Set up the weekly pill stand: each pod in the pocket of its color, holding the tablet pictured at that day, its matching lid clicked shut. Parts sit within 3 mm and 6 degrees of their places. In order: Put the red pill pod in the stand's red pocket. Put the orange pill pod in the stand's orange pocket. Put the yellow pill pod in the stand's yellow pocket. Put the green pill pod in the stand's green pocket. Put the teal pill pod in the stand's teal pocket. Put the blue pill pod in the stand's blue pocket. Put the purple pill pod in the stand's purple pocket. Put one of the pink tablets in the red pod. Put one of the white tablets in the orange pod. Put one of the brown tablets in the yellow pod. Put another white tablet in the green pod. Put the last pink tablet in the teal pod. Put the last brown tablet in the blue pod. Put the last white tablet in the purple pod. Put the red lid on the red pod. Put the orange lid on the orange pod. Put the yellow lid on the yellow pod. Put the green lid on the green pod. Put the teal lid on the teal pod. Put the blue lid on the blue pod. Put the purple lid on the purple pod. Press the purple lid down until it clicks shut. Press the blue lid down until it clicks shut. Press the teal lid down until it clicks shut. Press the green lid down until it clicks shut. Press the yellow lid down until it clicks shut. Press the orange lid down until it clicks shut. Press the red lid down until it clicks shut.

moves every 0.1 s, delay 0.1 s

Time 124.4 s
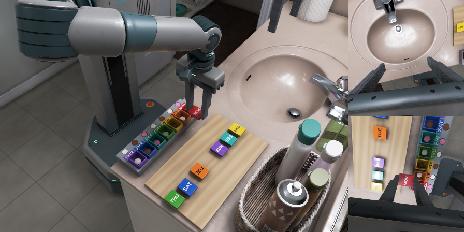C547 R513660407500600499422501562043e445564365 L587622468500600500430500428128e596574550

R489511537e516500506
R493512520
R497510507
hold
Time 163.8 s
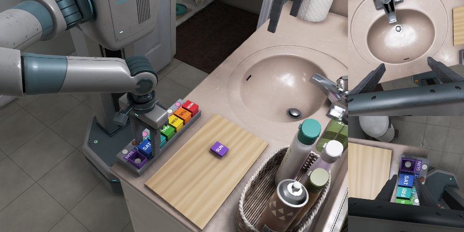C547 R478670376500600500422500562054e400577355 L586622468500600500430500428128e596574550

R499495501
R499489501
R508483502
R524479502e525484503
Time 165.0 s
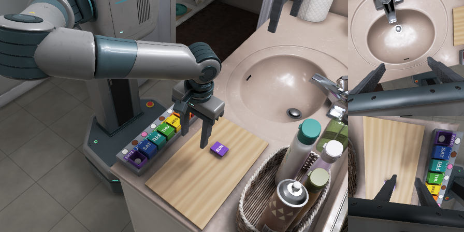C547 R518662378499600500424499565057e441571361 L586622468500600500430500428128e595574550

R541521503
R523522501
R508517500
hold
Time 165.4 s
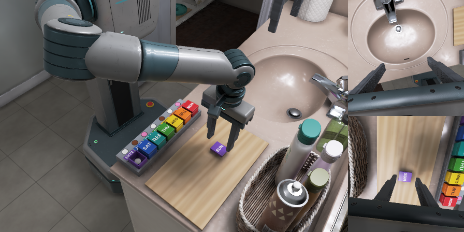C547 R532670379499600500425499566057e453577364 L587622468500600500430500428128e595574550

hold
hold
hold
hold
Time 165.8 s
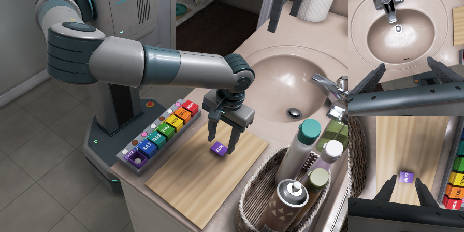C547 R532671379500600500425500566057e452577363 L587622468500600500430500428128e595574550

hold
R498499499
hold
hold
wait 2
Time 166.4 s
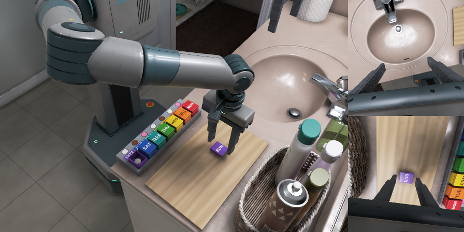C547 R532671379500600500425500566057e452577363 L587622468500600500430500428128e595574550

R499505501
R499510501
R499513501
R499512501
R499508500
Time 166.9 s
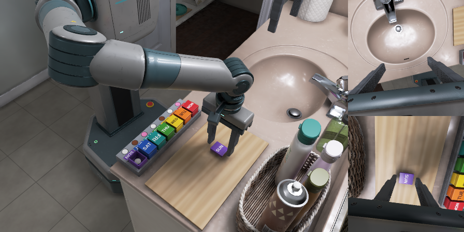C547 R532674379500600500425500566057e453579363 L587622468500600500430500428128e596574550

hold
R499501500
hold
R499500500500500500480
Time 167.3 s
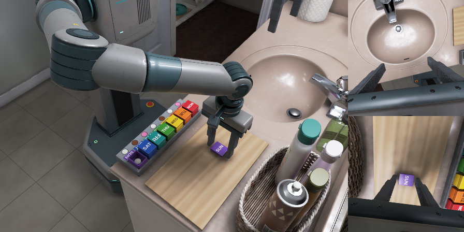C547 R532676379500600500425500566057e453580363 L586622468500600500430500428128e596574550

R499499500
hold
hold
hold
R499499501500500500493
R499499501500500500504
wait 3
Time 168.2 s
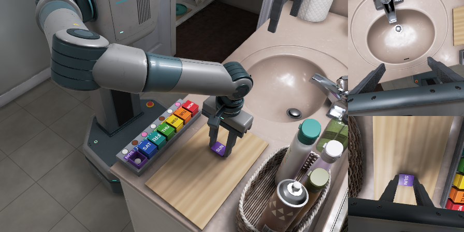C547 R532676379500600500425500566043e453580363 L587622468500600500430500428128e596574550

hold
R498493500
R497485500
R493471499500499499500e492484501
R485461498
R468461495500499500500
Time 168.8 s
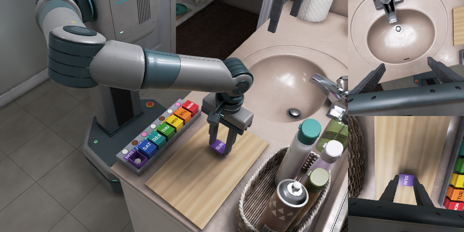C547 R531670379500600499425500566043e450575363 L587622468500600500430500428128e596574550

R451469492500499500500
R438481489501498501500
R433490487e438497486
R431497487501498501500e436499489
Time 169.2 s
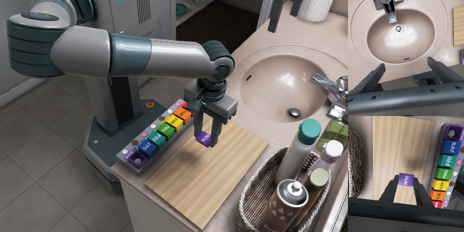C547 R514660376501600500424501564043e430570358 L586622468500600500430500428128e596574550

R431499488500498501500
R431500489500498501500
R432501489500498501500
R437504489
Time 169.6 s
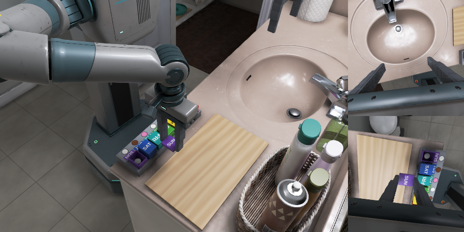C547 R490659371500600500422501563043e405572356 L586622468500600500430500428128e596574550

R445508490
R463511494500499501500e466513501
R481513497e486508500
R494509500e499503499
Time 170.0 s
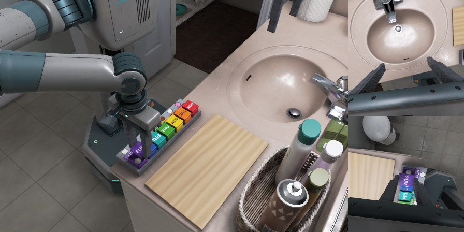C547 R472663368500600500421500561043e390577356 L586622468500600500430500428128e596574550

Re502501499
hold
hold
hold
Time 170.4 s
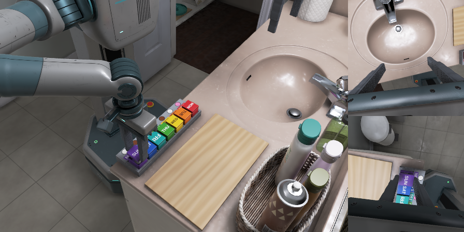C547 R472665367500600500421500561043e390577356 L586622468500600500430500428128e596574550

hold
hold
R501499501
hold
hold
